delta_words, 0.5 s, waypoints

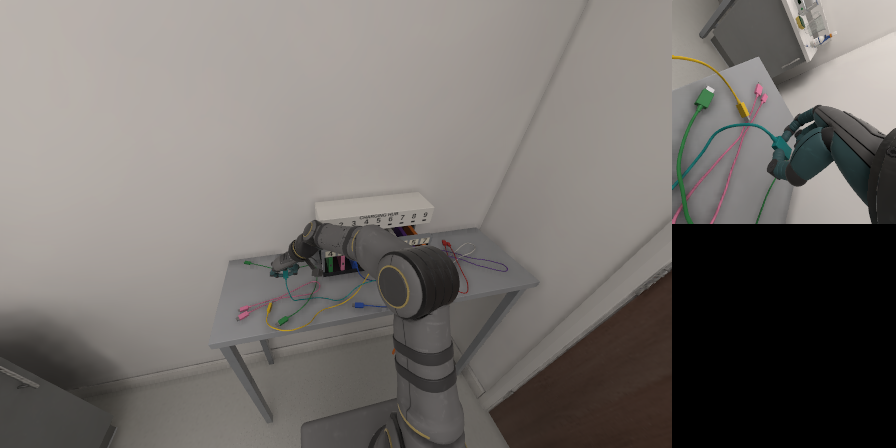R -159 547 476, -5 96 28, -99 -1 -15, 5, tips 15 26 90, 17 50 91, 5 37 53. Base. Camera 1504, 0 59 81, 100 0 0

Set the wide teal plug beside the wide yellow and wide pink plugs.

R left 30 down 15 near 25 ccw 34 close 5t501504499i500495497m500500500 B500500500
